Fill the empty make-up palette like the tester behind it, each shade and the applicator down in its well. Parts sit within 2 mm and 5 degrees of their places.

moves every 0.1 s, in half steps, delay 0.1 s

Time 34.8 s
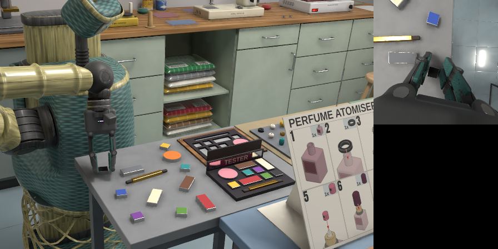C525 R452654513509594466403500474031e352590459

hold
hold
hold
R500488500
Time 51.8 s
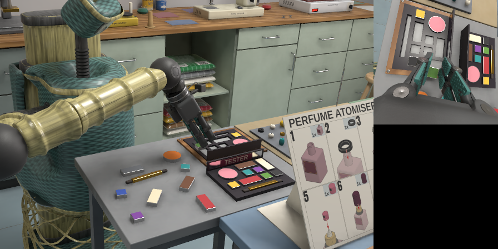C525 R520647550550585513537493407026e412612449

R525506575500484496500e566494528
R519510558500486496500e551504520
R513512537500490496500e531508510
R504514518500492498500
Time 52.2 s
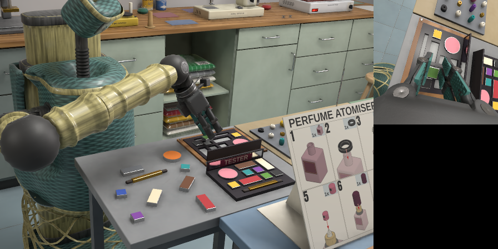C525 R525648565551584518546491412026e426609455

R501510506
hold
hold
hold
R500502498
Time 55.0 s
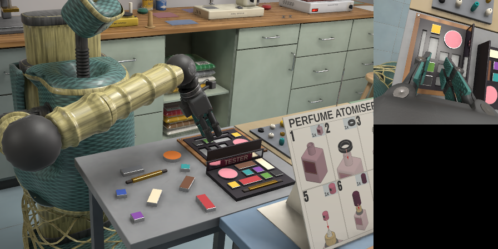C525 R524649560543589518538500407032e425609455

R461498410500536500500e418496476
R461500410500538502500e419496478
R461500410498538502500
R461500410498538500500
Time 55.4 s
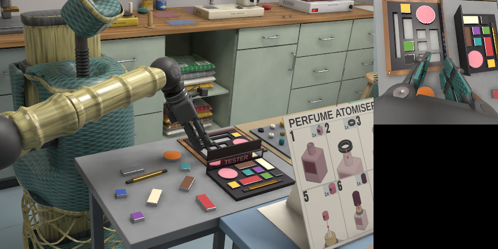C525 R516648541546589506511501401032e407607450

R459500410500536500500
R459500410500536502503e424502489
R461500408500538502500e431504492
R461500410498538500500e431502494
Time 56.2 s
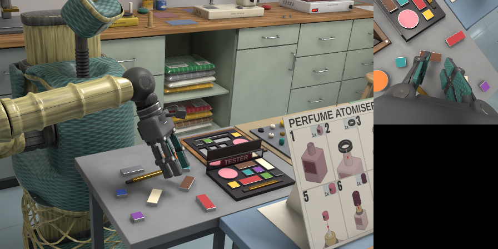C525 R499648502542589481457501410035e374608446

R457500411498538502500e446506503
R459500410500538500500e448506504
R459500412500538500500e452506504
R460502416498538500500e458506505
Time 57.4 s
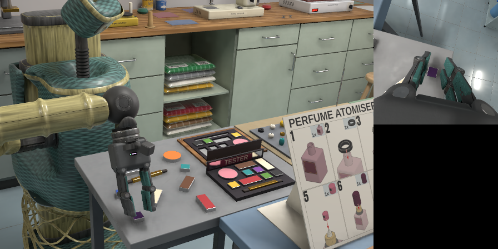C525 R481651464522589459412500453035e354610447

hold
R500508502500502502500
R502516502498502502495
R502516502
R500510502
hold
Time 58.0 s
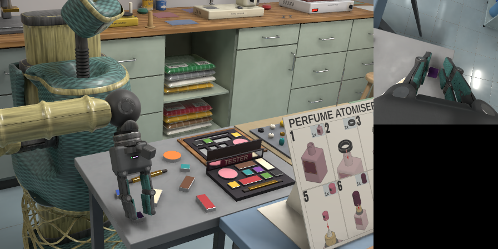C525 R481654464521589458411499454030e355610447

hold
R502498500500500500494
hold
hold
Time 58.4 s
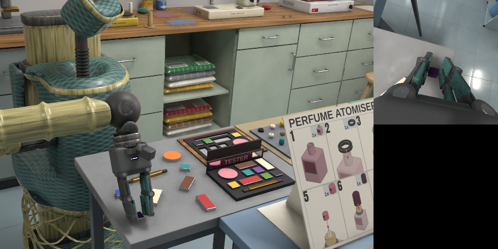C525 R481654464521589458411499454026e355611447

hold
R500488502
R500476504
R507468523
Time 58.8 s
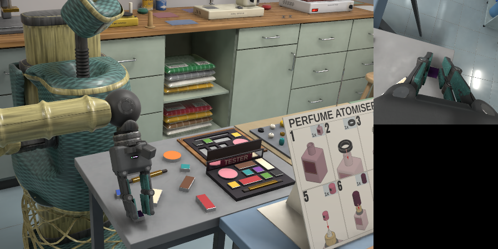C525 R481653464521589458411499454026e355610447

R518470546498500502500e535472506
R529478573496498502500e559466507
R537488588e572460509
R538494598496500500500e582456514
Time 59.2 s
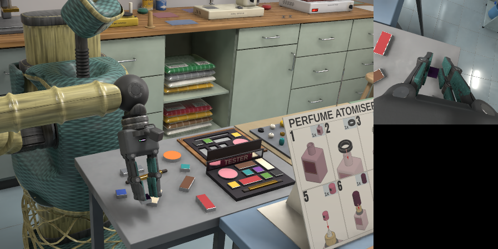C525 R485647476520588457412498453026e362605449

R540498600496500500500e587456518
R540500600496498502500e591456523
R540500600e594456527
R544500599498500500500e597458533
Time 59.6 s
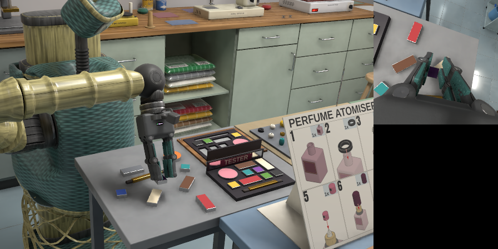C525 R493647497520587454412495453026e381595453

R548500597498500500500e599460538
R550500595498498500500e602464544
R552500594496498500500e601466548
R556500592e601468554
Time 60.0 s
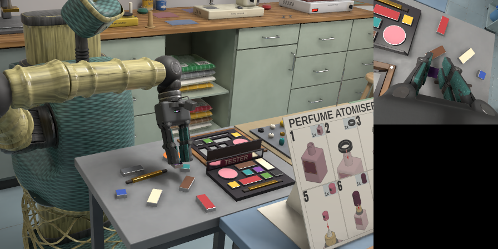C525 R504647517520586452412494453026e403586461

R559500589498500502500e600472558
R561498587498500500500e598476563
R563500587496498500500e593480565
R560500581e587484566
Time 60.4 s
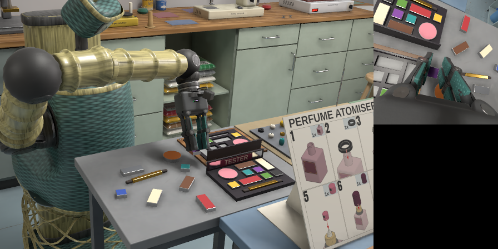C525 R516647537519585450412492453026e424579474

R557504574498498500500e578488561
R548506561498498500500e563492553
R536510548496498500500e550498544
R522514530
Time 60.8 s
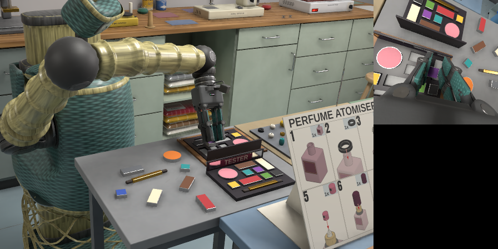C525 R528648552518584449413490452026e442576487

R510514513
R502508504
hold
hold
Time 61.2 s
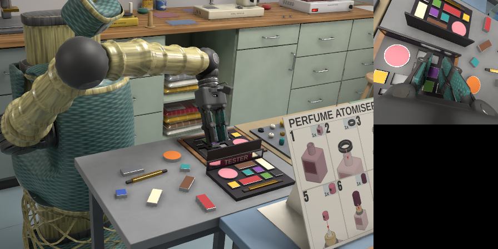C525 R530650554519583448413489452026e446577491

R500500498
hold
hold
R502502500
R502506500498500500500
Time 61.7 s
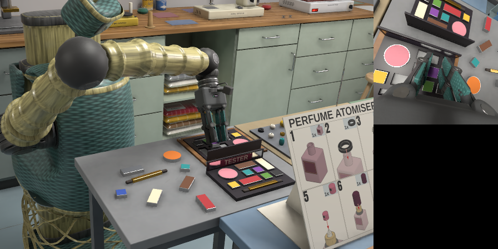C525 R530650554519583448413489452026e446577491

R502506500
R500506502
R500504504502500500500
R502504504506500499500
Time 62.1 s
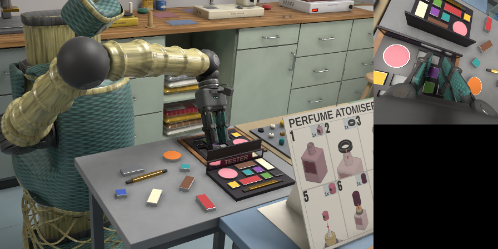C525 R530651554519583447413489452026e447577491

R500506498516500496500
R497508492523500491500
R497506492517500494500
hold
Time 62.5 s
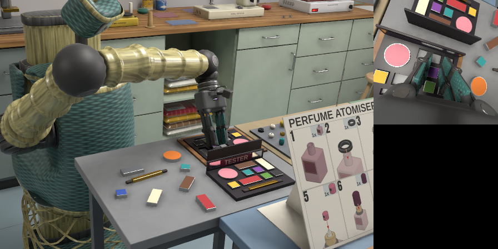C525 R530653554521587456413497451026e445581486

hold
R500500500
R500500500500500500506
hold
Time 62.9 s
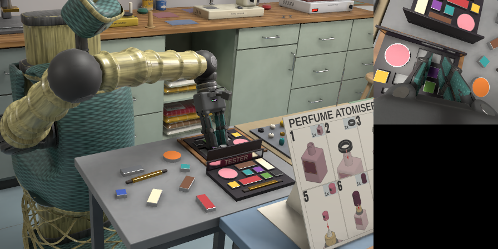C525 R530653554522588458413499451026e444582484

hold
hold
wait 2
R500488500500502500500
R496478497500506500500
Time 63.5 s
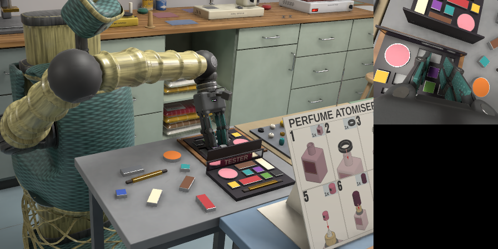C525 R530653554522588458413499451032e444582484

R480476484500518500500
R464484468502530500500
R455490459502536500500e468488486
R452496457500538500500e468490486
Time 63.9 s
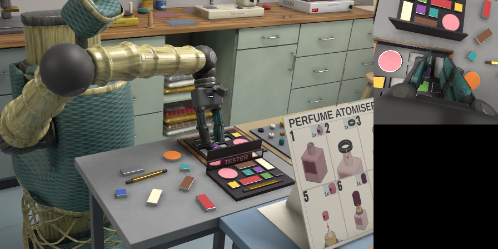C525 R525649549515589456406499466032e440579484

R452498457500538500500
R453500459500538502500e458472499
R451498460500538502500e454468504
R453500461500538500500e447456512
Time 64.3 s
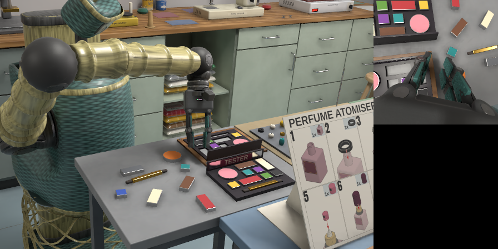C525 R514648540503589454400499493032e431576481

R453500459500538500500e444450519
R451498460500538500503e449464510
R453498459502536502500e450472506
R453500459502536502500e446460521
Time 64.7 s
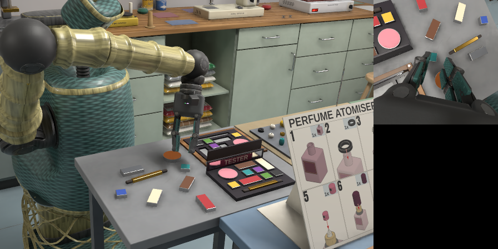C525 R504648531490589455402500521035e420567484

R453498463500538500500e448464520
R453498463500538500500e450468518
R452502457500538500500e451478508
R453500461500536500500e454484504
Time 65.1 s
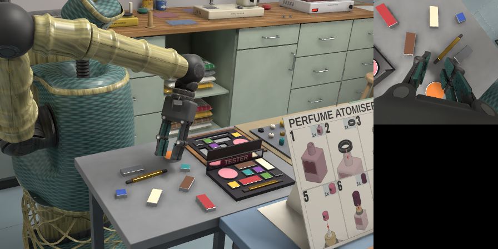C525 R494648522478589460412499547035e409560487

R453500463500536500500e452472522
R453502463500538500500e453468528
R456504467500538500500
R462510466502536500500
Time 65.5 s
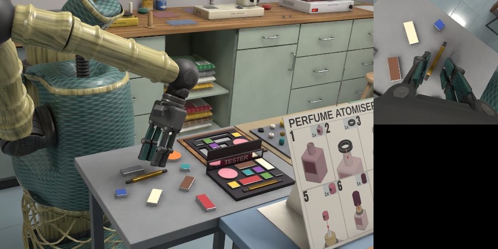C525 R483649515468589467428500570035e398555490

R473514477500528500500
R485512490500518500500
R496508498500510500500
hold
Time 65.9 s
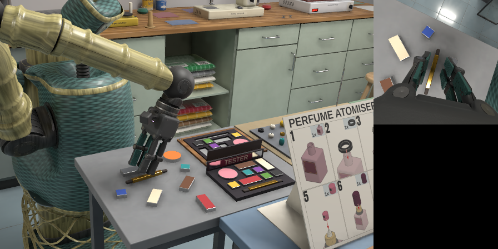C525 R478651510463589475442500582035e393554489

hold
hold
hold
R502508500498500502486
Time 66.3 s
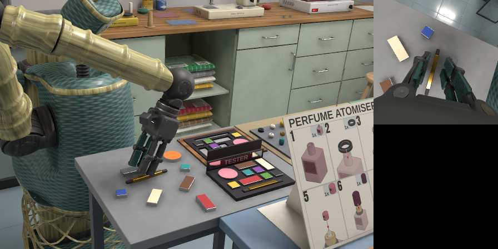C525 R478651510463589475443500582035e393554489

R502516500498500502481
R502516500498498502500
R500510498
R500504500500500500500
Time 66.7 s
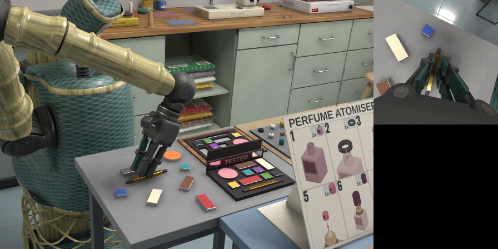C525 R478654510462589474443500582016e396554490

hold
hold
R500500500500500500494
hold
hold
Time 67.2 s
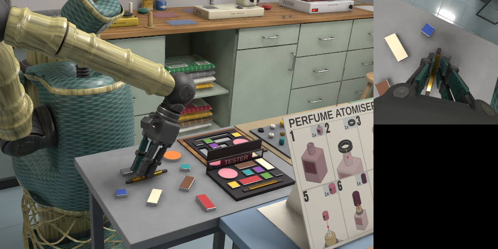C525 R478655510462589474443500582013e396555490

hold
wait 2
R500488500500498500500
R500478502500494500500
R507472507500480500500e492498501
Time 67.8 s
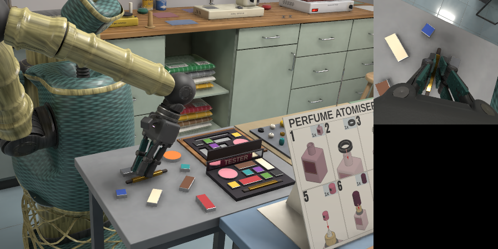C525 R479654510462589474442499582012e395554490

R514474512500468500500e498502498
R520480518500462502500e506502499
R523486523500460502500e514500500
R525490527500460502500e516502500
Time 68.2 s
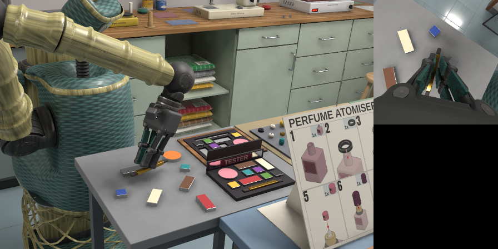C525 R481648512468589467427499568012e395554490

R525494527500460502500e516504500
R525498527500460502500e516504500
R527498527500460500500e516504498
R528498529500462500500e516504496
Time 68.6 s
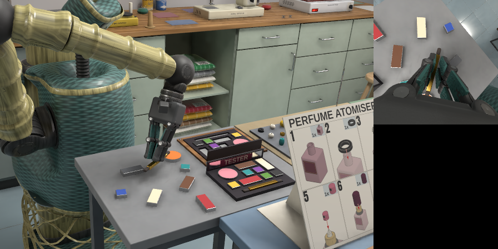C525 R487647518477588459410497544012e398555490

R526498529500462500500e518506496
R528500529500460502500e516508496
R528500529500460502500e515508494
R528500529500460500500e515510494
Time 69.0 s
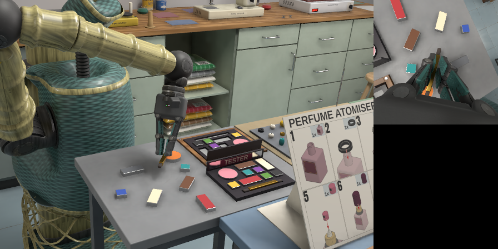C525 R492647524490588454401497516012e402556489

R526498531500460500500e515510492
R526500531498460500500
R528502531498460500500
R526500531500462500500
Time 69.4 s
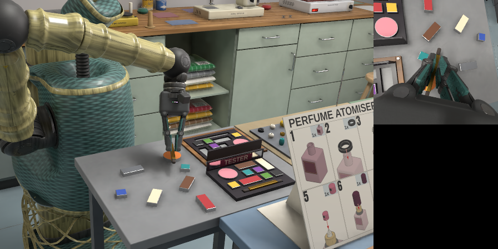C525 R498647531503588452401496486012e406558488

R526498531500462502500
R526498531500460500500
R526500531498460500500e516520484
R524500531498460500500
